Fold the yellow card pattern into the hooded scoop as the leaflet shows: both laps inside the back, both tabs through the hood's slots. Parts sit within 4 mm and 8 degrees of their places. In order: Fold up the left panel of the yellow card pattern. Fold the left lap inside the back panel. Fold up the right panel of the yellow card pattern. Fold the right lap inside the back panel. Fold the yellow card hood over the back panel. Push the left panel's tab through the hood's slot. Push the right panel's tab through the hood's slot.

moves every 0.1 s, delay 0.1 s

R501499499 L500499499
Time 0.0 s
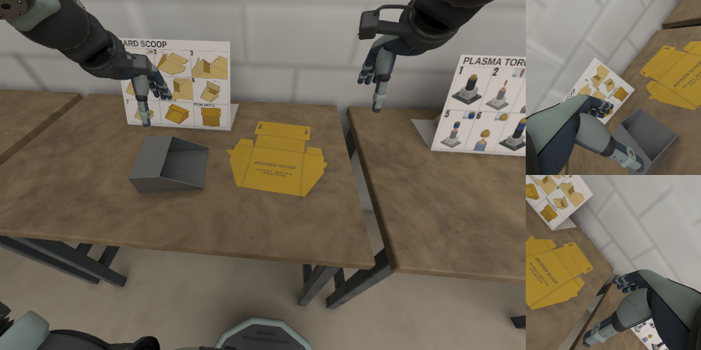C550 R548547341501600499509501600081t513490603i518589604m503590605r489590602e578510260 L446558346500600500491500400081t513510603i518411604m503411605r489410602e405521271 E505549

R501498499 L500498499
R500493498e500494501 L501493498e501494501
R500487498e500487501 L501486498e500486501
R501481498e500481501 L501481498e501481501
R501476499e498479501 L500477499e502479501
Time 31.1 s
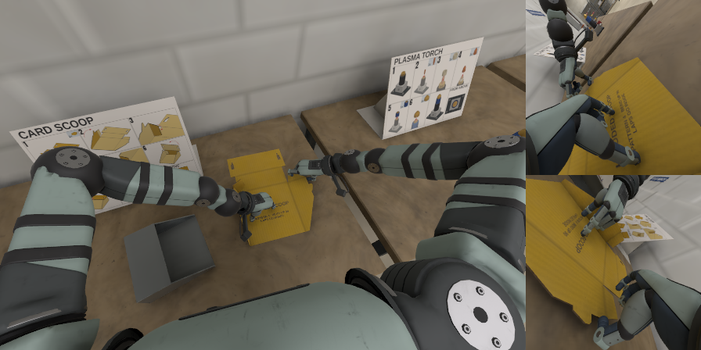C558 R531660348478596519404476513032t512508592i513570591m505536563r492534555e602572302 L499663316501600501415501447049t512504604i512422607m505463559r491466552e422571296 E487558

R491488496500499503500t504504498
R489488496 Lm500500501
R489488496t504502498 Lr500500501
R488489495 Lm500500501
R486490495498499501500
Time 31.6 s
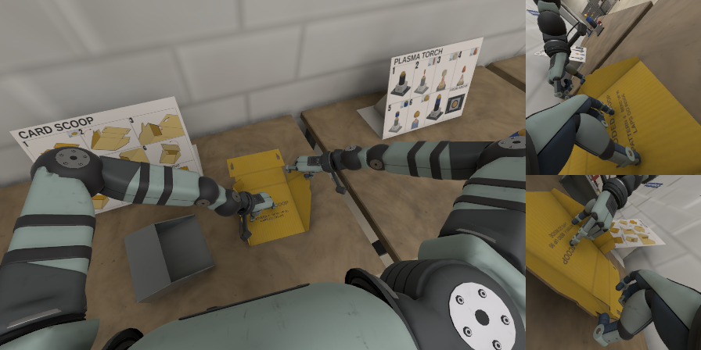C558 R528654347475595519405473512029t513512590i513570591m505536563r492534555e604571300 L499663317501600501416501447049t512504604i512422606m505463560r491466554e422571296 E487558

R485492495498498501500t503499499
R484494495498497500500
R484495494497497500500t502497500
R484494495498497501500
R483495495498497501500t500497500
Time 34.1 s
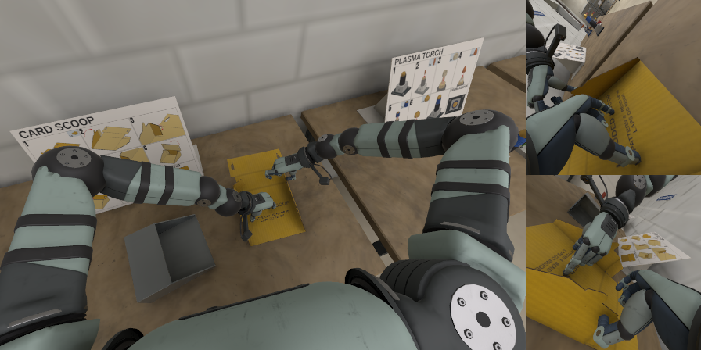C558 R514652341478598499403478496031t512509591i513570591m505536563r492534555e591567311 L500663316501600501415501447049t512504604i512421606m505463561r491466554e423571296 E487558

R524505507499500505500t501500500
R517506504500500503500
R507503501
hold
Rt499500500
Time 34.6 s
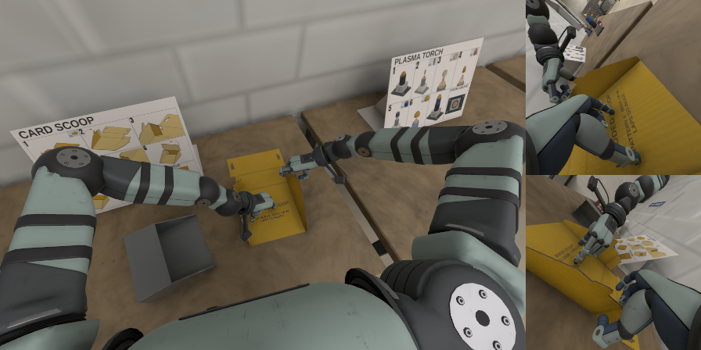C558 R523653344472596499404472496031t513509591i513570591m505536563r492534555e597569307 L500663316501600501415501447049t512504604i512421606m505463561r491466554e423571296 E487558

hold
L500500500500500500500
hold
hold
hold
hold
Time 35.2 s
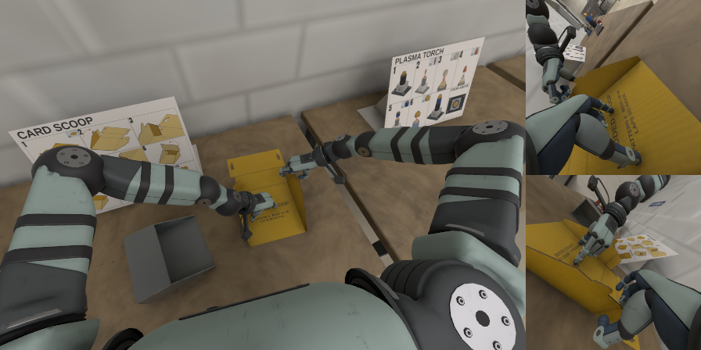C558 R523653343473596499404473496031t512509591i513570591m505536563r492534555e596569306 L500663316501600500416501447051t513505604i513418606m505463561r491466554e423571295 E487558

L499499498
hold
hold
hold
R495499504t500499501i500501501 L498505498500500500500
R491499508t501495505i500504505 L497509497t500501500i500499500m500500501
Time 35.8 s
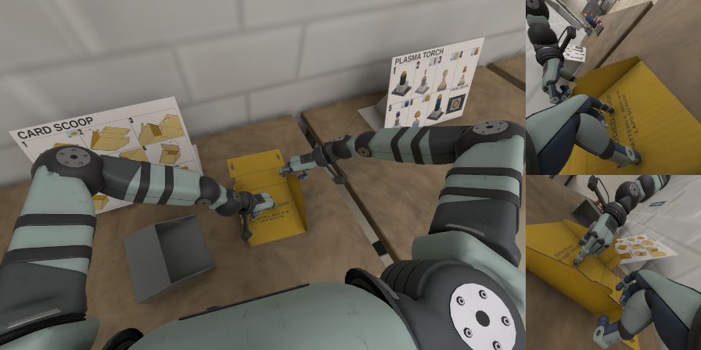C558 R522653344473596499404473496032t512509591i513570592m505536563r492534555e596569307 L500663316501600501416501447052t512505604i513418606m505463561r491466554e423571296 E487558

R488499511t500492509i500507509 L496509497t500502500i499497499r500500501
R487499514500499500500t500490511i500510512 L495509497t501503500i500496499m500500501
R487499515t500491508i500508508 Lt501504500i500496499
R487500513t501495504 Lt501504499i500497499
R488502508t500499502 Lt501505499i500498500
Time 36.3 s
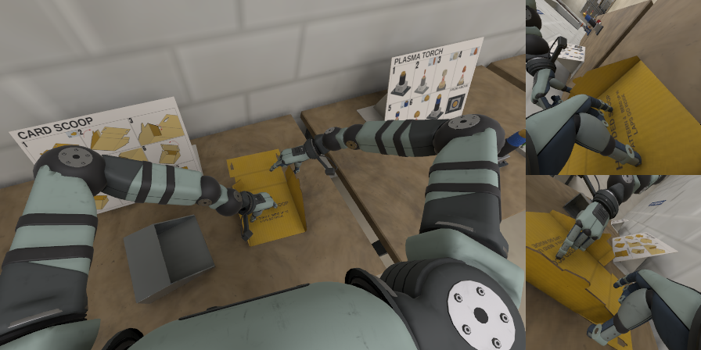C558 R516653351472596498404472495051t513497604i512583605m505536563r492534555e589570312 L500663316500600500416500446054t512505605i513414605m505463562r491466555e423571296 E487558

R490505502t499499501
R493506499t499499500 Lt501505498
R493505499 Lt501506498
R489503498
R484502496
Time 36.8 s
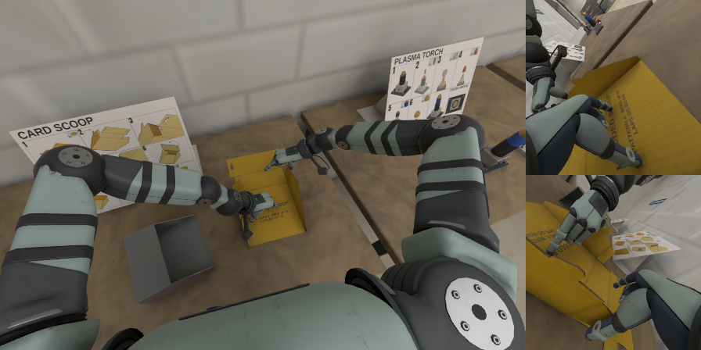C558 R512656353472596498404472495052t512495605i512583605m505536563r492534555e585572314 L500663316500600500416500446056t512507604i513413604m505463562r491466555e423571296 E487558

R483502495496499498500 Lt502505499
R484503495493498496500
R486503494492498494500t501502500 Lt502503499
R488504493492498493500
R491503492492498493500t502504501 Lt501501499i500501500
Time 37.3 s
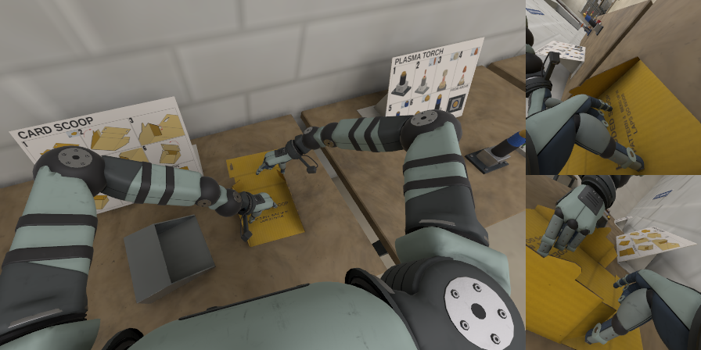C558 R505658350479597488402479495054t511493604i512583605m505536563r492534555e578573318 L500663316500600500415500447060t513510603i513412604m505463562r491466555e423571296 E487558

R493502491491499493500
R495501490492499492500t503505501 Lt503499500i501502500
R497500489494499492500t503504501 Lt502498500i501503500
R499499489497500494500 Lt501497500i501505501
R501499489499500495500t503502501 Lt500496501i500507502
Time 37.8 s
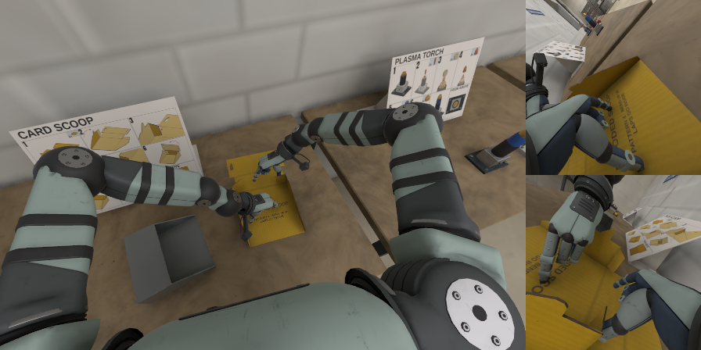C558 R503659345493596474401492494051t511496604i512583605m505536563r492534555e569571320 L500663316500600500415501447060t513511602i513412603m505463562r491466555e423571296 E487558

R503498489500500496500t503502501 Lt499495501i500509503
R503499490t504501501 Lt503494501i501511503
R502500494500500499500t504500500 Lt501494501i501513503
R500500499t503498500 Lt504495501i501514503
R496498507500500501500 Li501515503
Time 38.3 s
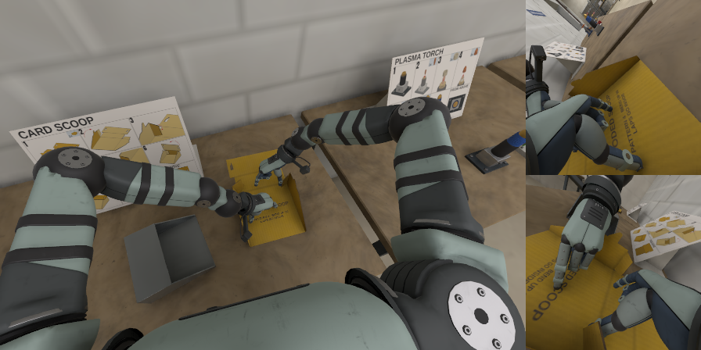C558 R504659341498597474400496494049t514499605i512583605m505536563r492534555e570568320 L500663316501600501416502447059t512510602i513413604m505463562r491466555e423571296 E487558

R493495515t501497499 Lt501494502
R492491519503501502500 Lt504495502
R493486520506501503500t499498499 Lt503495502
R495484513506500502500t498499500e502496500 L497502496
R498483506506501500500 L497497496i500512502
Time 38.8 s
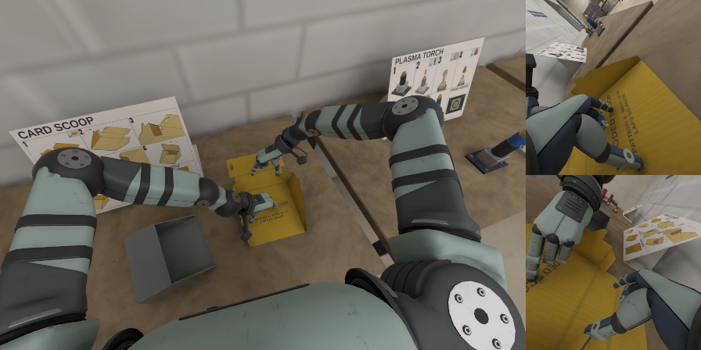C558 R501653350494598480400493494052t514495604i512583605m505536563r492534555e568567321 L500663316502600501415502447055t514508603i513418606m505463562r491466555e422571295 E487558

R501479504508504499500t498500500 L497487497t499496501
R503475505509507498500 L498477498t500500501
R506477505508511496500 L500471498500501501500t499503500i499491499
R509481505507514494500 L500472497500502501500i500487498
R508486507505515493500 L498478495501504503500t498502500i500489498
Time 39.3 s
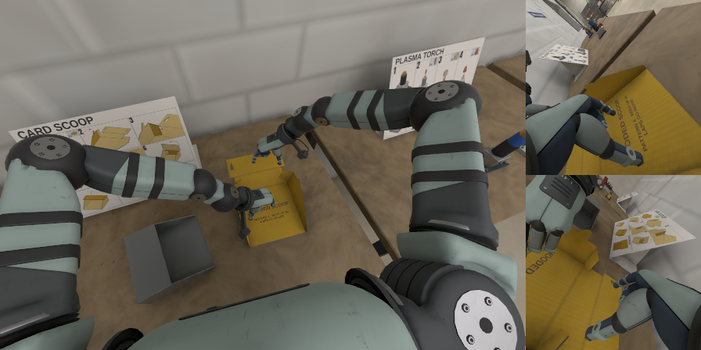C558 R503643354497600494400498508052t513495604i512583605m505536563r492534555e574558318 L499653315500600501415501448052t514507604i513421607m505463562r491466555e422563295 E487558

R503490509503516494500 L496485493501507505500e501486498
R494496511500517494500 L495492491502510506500
R486502512498517495500 L494497488502513507500
R482505513498516495500 L493499487502514508500
R481506512497516495500 L494499487503514509500
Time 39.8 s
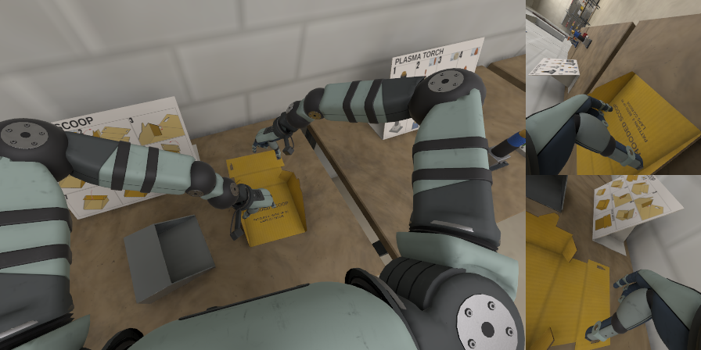C558 R501641360507600495408509538052t512495604i512583605m505536563r492534555e571554318 L497647311490599505407492464057t513508604i513414605m505463562r491466555e423555294 E487558

R481506512497517495500 L494499486503514509500
R481507513497517495500 L494500486503514509500
R481507513497517495500 L494500486502514508500
R482507513497517495500 L494499487502514508500
R482506513498516495500 L494499487503513508500
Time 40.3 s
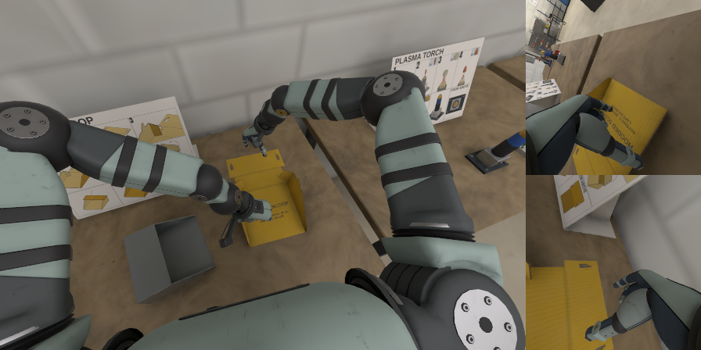C558 R491645368514598484426521565052t512495604i512583605m505536563r492534555e553556321 L493647304477596514403478489057t513508604i513414605m505463562r491466555e428548293 E487558

R483506512498515496500 L495500487503512508500
R487505508498512497500 L496500490502510506500
R492503505499508497500 L498499493501506504500
R496501502500504498500 L500499496500503502500
hold
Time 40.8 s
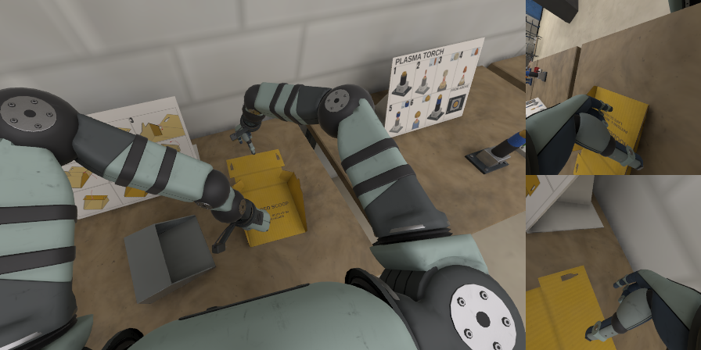C558 R484648373516596477444528578052t512495604i512583605m505536563r492534555e536562321 L491646300469592523406467505057t513508604i513414605m505463562r491466555e435544293 E487558

hold
hold
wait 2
R501499498
hold
R501499498
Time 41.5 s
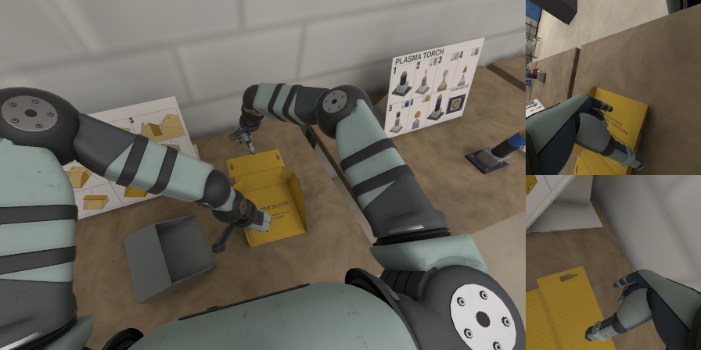C558 R484648373516596477445528578052t512495604i512583605m505536563r492534555e535562321 L491646300469592523406467506057t513508604i513414605m505463562r491466555e435543293 E487558

hold
hold
R500499498
Li501499500m500500504r500501501
Lt500501500i502499500m499499518r500502512
Lt500502500i504498500m498476537r499494532
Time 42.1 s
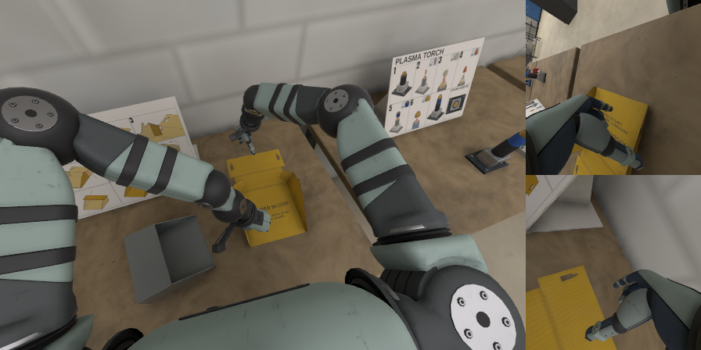C558 R485648373516596478444528578052t512495604i512583605m505536563r492534555e535562321 L491646300469592523406467506057t513508604i513413605m505464565r491467556e435543293 E487558

Li504498500m498454537r498463544
Lm499456522r498448533
Lt500501500m500472506r499457513
Lt500501500m500486500r500475500
Lr500489498
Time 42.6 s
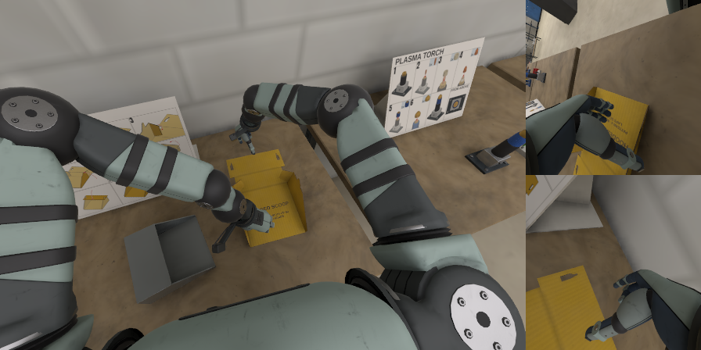C558 R485648373516596478445528578052t512495604i512583605m505536563r492534555e535562321 L491646300469592523406467506081t513510603i518411604m503416606r489418604e435543293 E487558

Lm500496499r500494499
R500500499t500503499i500496497 L500503499t500497501i500506501m500503499r500503499
R500503498t500506495i500492493 L500509498500499500500t500495501i500507501r500505500
R500507498t500509490i500491489 L500516498t500496501m500505500r500505500e499517506
R500510498t500510488i500496493 L500520498t500496500m500504500r500503500
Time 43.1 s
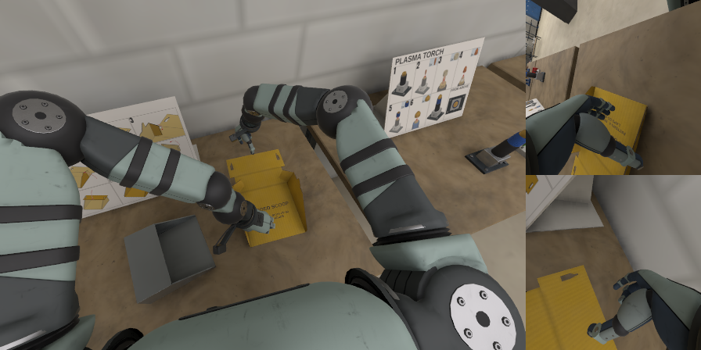C558 R484649373516596478445528578043t513500602i512575600m505536563r492534555e535563321 L491649299469592522406467505078t513507604i518418605m503414605r489415602e435545294 E487558

R500512498t500504494i500497494 L499520499t500496501i500502500m500502500
R500512498t500503495i500497496 L499516499t500490502i500505501m500503501
R500512498t500504500i501495499m500500499r500500499 L498512499t500499500i500501500m500501500
R499513498t500501499i500499499r500499500 L498509500i500498500
R499512498t500500499 L498506500
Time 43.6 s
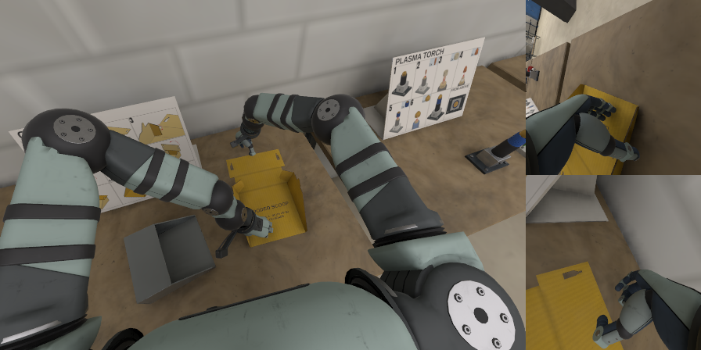C558 R484656373516596477445528578031t513509592i513568593m505536562r492534555e534567321 L491658299469592522406467505068t513500605i518421606m503418605r489417602e436553296 E487558

R500512498 L496506500
R500512498t500500499m500500501 L496507501i500495499
R500510499r500501500 Li501494499
R501508499
R501507498 Li501493499
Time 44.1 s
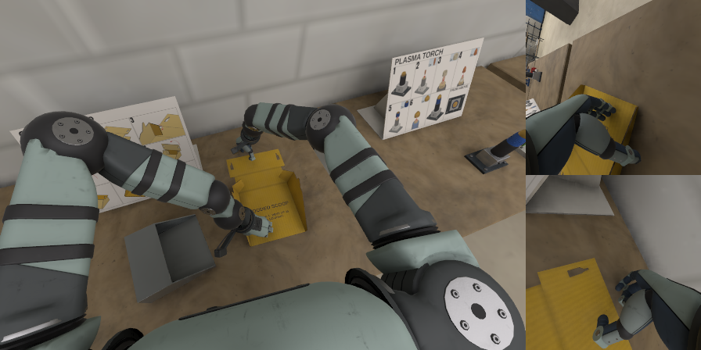C558 R484662373516596478444528578031t513509591i513569592m505536563r492534555e532572321 L491659300471593522405469506071t513503605i517422606m503418605r489417602e434555297 E487558

R502506497 Li501493499
R502503495 Li501492498
R502501494e506503501 Li501492498
R502500493 Li501491498
R503500493
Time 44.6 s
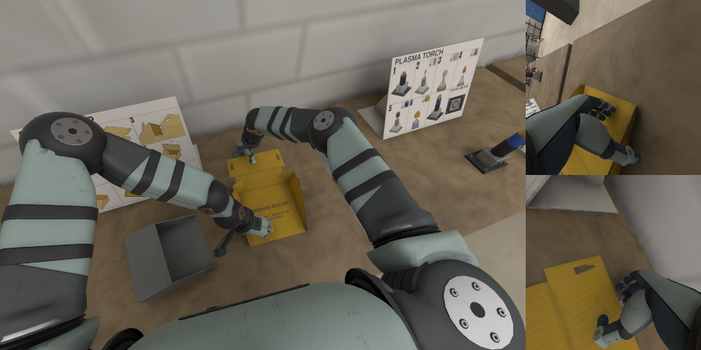C558 R484664371516596478445527579031t513509591i513569591m505536563r492534555e534574322 L490659300472593522405470506071t513503605i517421605m503418605r489417602e434555297 E487558

R503500493
R503501493 Li502491499
R502501493
R502502493i501495500 Li501490498
Ri501493500
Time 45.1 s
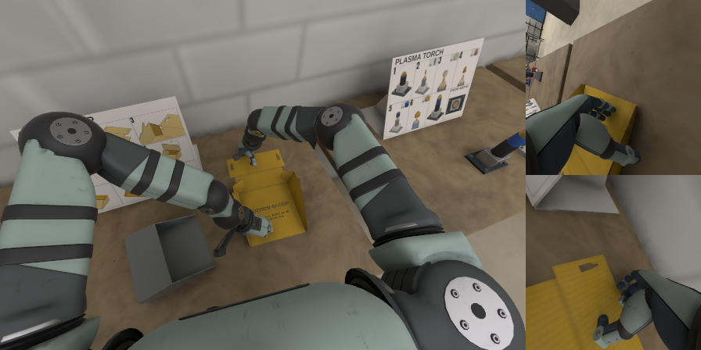C558 R485664368516596478445527579034t513509591i512575591m505536563r492534555e537572322 L490659300472593522405470506071t513503605i518420606m503418605r489417602e434555297 E487558

Ri501491500 Li501489497
Ri502490500
Ri502489499
R501501495i502488499 Li501489497
R502499495i502487499
R502497495i502486499 Li501488497
R501496495i502486498 Li500489498
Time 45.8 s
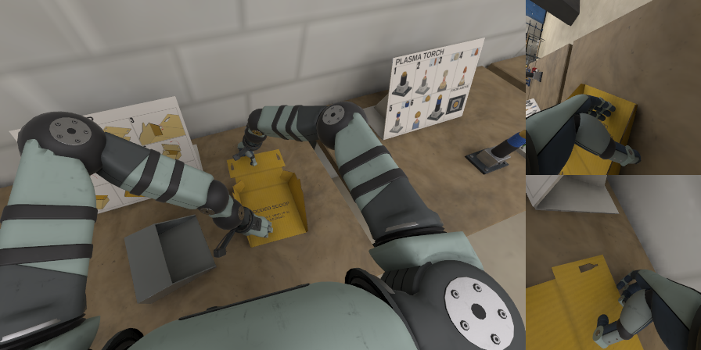C558 R486663368516596478445527579033t513509591i512573592m505536563r492534555e538571322 L491659300472593522405470506073t513503605i519418605m503418605r489417602e434555296 E487558

R501496495
R501495494i502487497
R502494493i502487497 Li500492497
R502491496i501496499 Li500495498
R502488498i499507502 Li500496498
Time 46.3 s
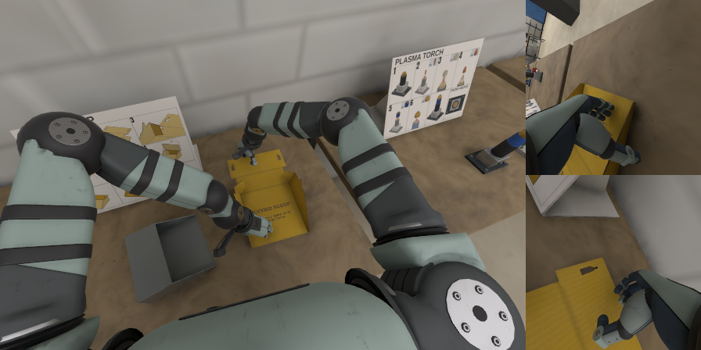C558 R486660367516596478445527579027t513509591i514560589m505536563r492534555e539568323 L490659300472593522405470506074t513503605i518414605m503418605r489417602e434555297 E487558

R502488497i499509502 Li500497499
R502488496 Li500497499
R501488495 Li500498499
R502488494 Li500499500
R503488493
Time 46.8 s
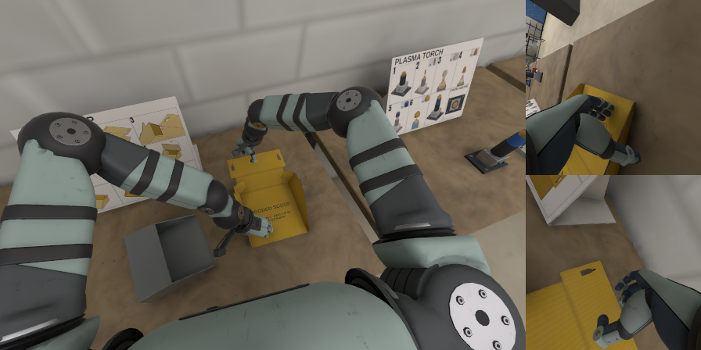C558 R486653364516596478444527579031t513509591i513569591m505536563r492534555e542563323 L491659300472594522405470506074t513503605i518415604m503418605r489417602e433555297 E487558

R502491493 Li500500501
R501495497
Li500501500
hold
hold
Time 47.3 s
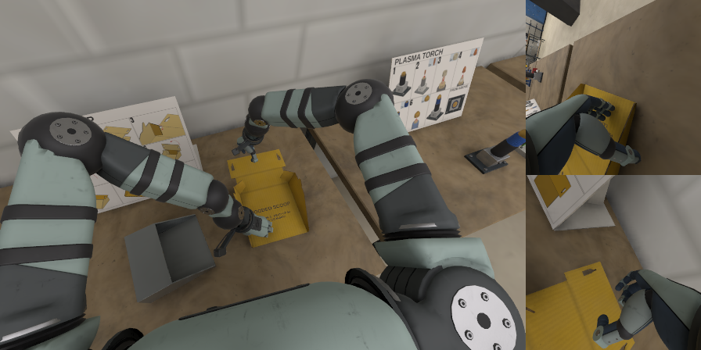C558 R487650363516596478445528579031t513509591i513569591m505536563r492534555e543560323 L491659300472594522405470506074t513503605i518416605m503418605r489417602e433555297 E487558

Li500502500
hold
R500501500 Li500503500
hold
Li500503501
hold
Li500504502
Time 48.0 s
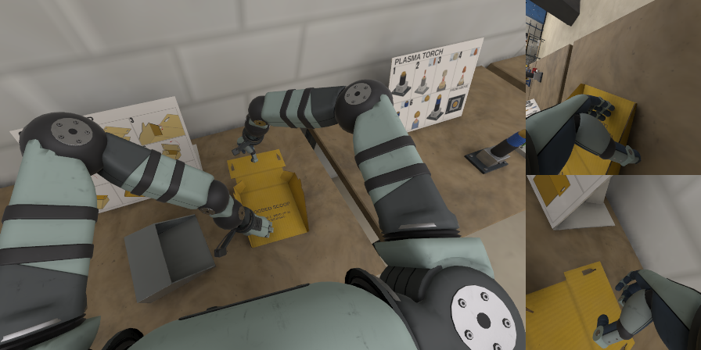C558 R487651363516596478445528578031t513509591i513569591m505536563r492534555e543561323 L491659300472594522405470506073t513503605i518417604m503418605r489417602e433555297 E487558

R500500500
R499504506
R497509514 Li500504501
R496516518 L495508501
R496521518500499501500 Li500504501
R497521512 L495508502i500504501
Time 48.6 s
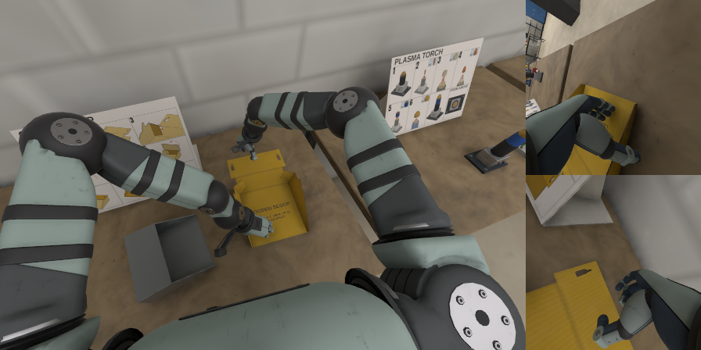C558 R486655368516596477445528578031t513509591i513569591m505536563r492534555e538565323 L491659300472594522405471506073t513503605i518418605m503418605r489417602e433555297 E487558

R499517505
R501512500
R500509499 L495509501i500504500
R500507498
R501506496 Li500504500
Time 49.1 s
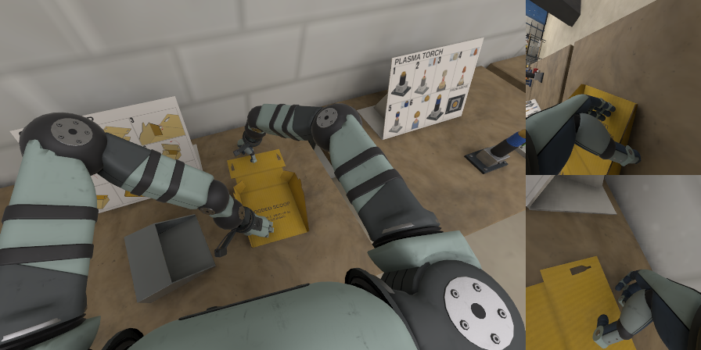C558 R485664371515596478443527578031t513509591i513569591m505536563r492534555e534573322 L491659300473594522404471506072t513503605i517419605m503418605r489417602e433555297 E487558

R502503495 L494508502
R502501494
R502501493 Li500504501
R502501493i499501501
R501501493 Li500503502
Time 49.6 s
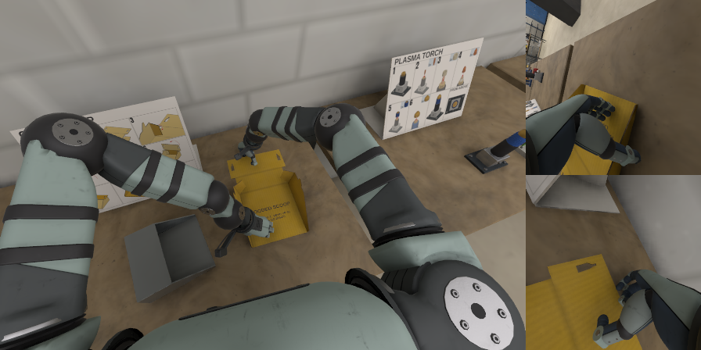C558 R486664369515596478444527578032t513509591i513571591m505536563r492534555e537572323 L491659300473594522404471506072t513503605i518419605m503418605r489417602e433555297 E487558

R501502493i500497501
hold
Ri501493500
hold
Ri501491500
Ri501491500
R501501495i501490500 Li500502500
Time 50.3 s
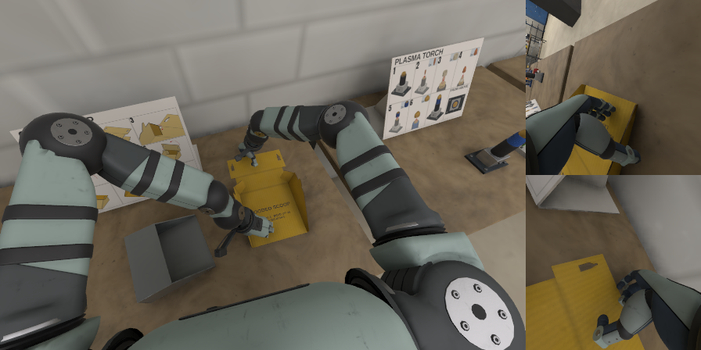C558 R486664368515597479444526579034t513509591i512574591m505536563r492534555e538571323 L491659300473594522404471506072t513503605i518419606m503418605r489417602e433555297 E487558

R501498494i501489500
R501497495i502488499
R500497495i502487498
R501496494i502487498
R501494494i502486497 Li499503500
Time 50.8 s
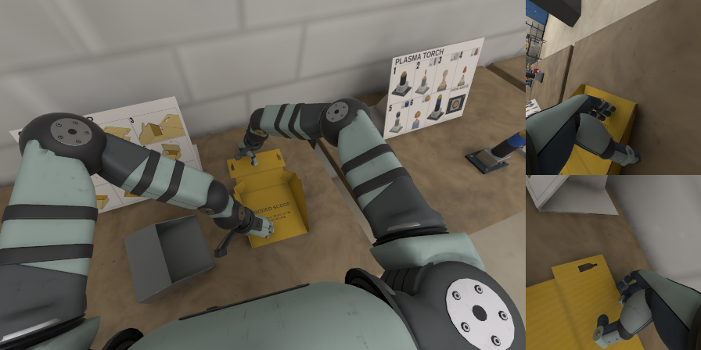C558 R486662367515597478444526579034t513509591i512574592m505536563r492534555e539569322 L491659299473594521404471506072t513503605i518418605m503418605r489417602e433555297 E487558

R501492493i502485497
R501491492i502485497
R502491491e505495500
R502491490i503485497e505495500
R503491488i503485497e506493500
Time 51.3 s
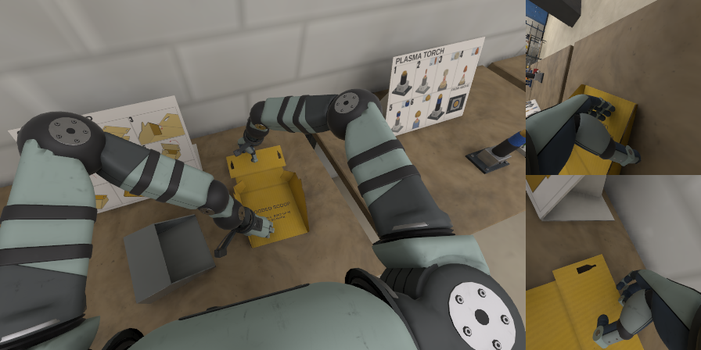C558 R486655367515597479444526579032t513509591i512572591m505536563r492534555e541565322 L491658299473594522404471506072t513503605i518419605m503418605r489417602e433554297 E487558

R503490488i502486497e506492500
R503492487e504493500
R504493487i501491500e505494500
R503498490i501494501 Li500503501
R503502494i500497502
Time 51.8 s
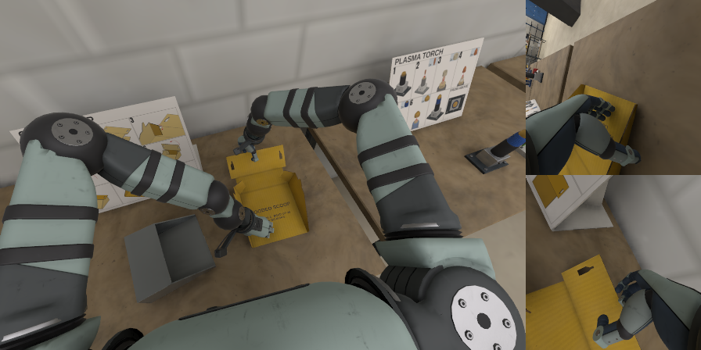C558 R487650363515597479444526579027t513509591i514561588m505536563r492534555e545560323 L491659300473594522405471506072t513503605i517418605m503418605r489417602e434555297 E487558

Ri500500503 Li500503502
R502505496i499502504
Ri499504504 Li500503501
R502505496t500502500i499502503
R502501500498499498500t500498501i500503504
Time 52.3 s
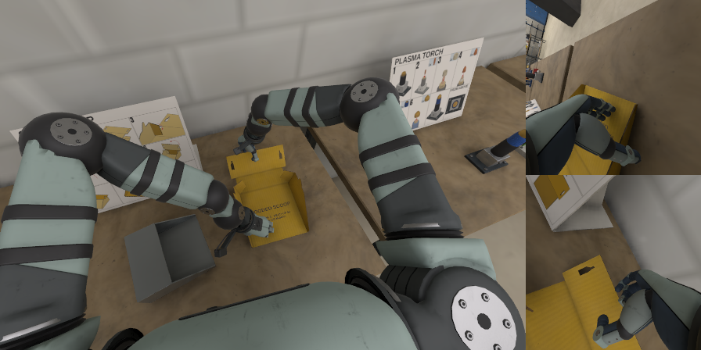C558 R487649363515597479444526579030t513509591i513567591m505536563r492534555e545560323 L491659300473594522404471506072t513503605i517419606m503418605r489417602e433555297 E487558

R503497506497500498500t500494506i500506508
R510504515497500498500t500493507i500508509
R519516521498500498500i500507507 Li501503500
R524523519498500499500t500497502i500503502 Li501503500
R527525513498500499500t500499501i500500499
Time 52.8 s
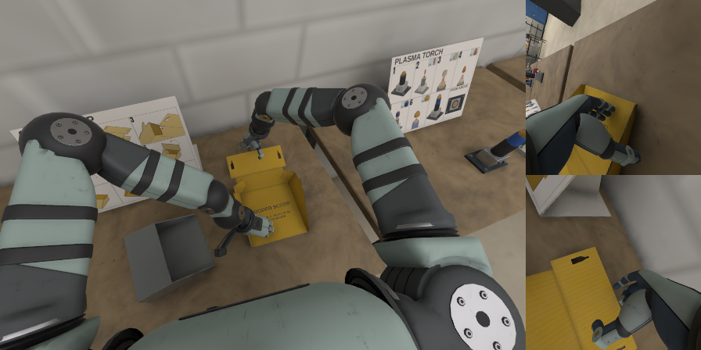C558 R495655371518595474445531577042t513503598i513578602m505536563r492534555e543565323 L491659300473594522404471506072t513503605i518418605m503418605r489417602e433555297 E487558

R524517505499500499500i500498498
R518507497499500499500i500499498
R512501492499500499500
R507499489 Li500502501
R504488491
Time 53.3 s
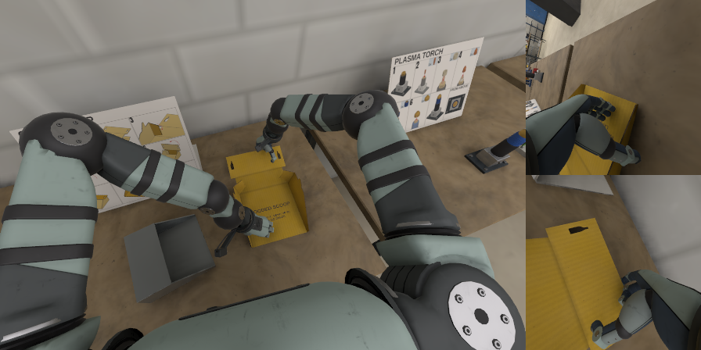C558 R503659370519594472445534576042t513502599i513577600m505536563r492534555e548566324 L491659300473594522405471506072t513503605i518419605m503418605r489417602e433555297 E487558

R502474494
R502464490e513478497
R504458483i500499500
R508461475502496501500
R512466470504491503500i500498500
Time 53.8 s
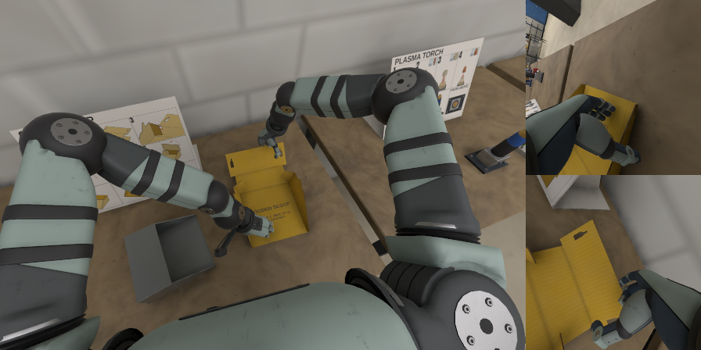C558 R506642363519594473444533576042t513502599i512577600m505536563r492534555e557555322 L491659300473594522404471506072t513503605i518419605m503418605r489417602e433555297 E487558

R514473468504488504500
R514480467504487504500 Li500502501
R514486467505487505500
R514491468505486506500e543503482
R513497469505486507500
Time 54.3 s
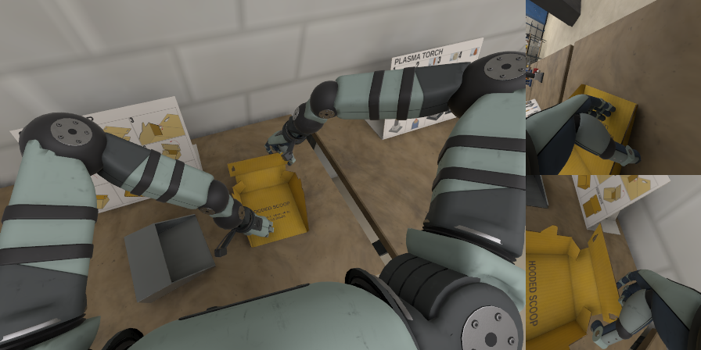C558 R514630346516598487425520564042t513502599i512577599m505536563r492534555e578545313 L491659300473594522404471506072t513503605i518419606m503418605r489417602e433555297 E487558

R512501471505487507500
R508501481503491505500
R502501493i501497500
R499501499 L493509502501499504500
hold
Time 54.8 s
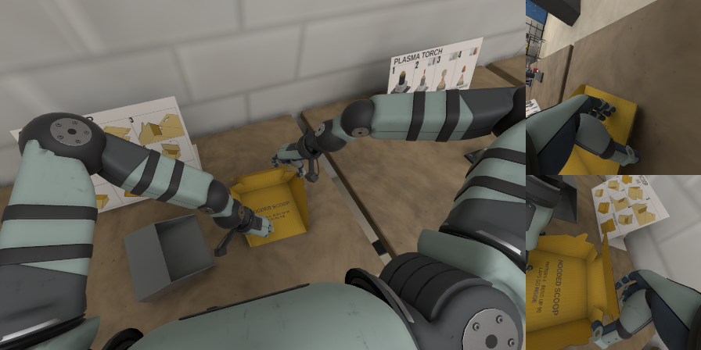C558 R517630336508600495415510552041t513502599i513576599m505536563r492534555e593549306 L491659300473594522404471506072t513503605i518419606m503418605r489417602e432555297 E487558

hold
Ri500500501 Li500501500
R503500498500498501500t500497503i500503504
R509501493502493504500t501494506i500507507
R512503490504488507500t502495505i501505505 Li500501500
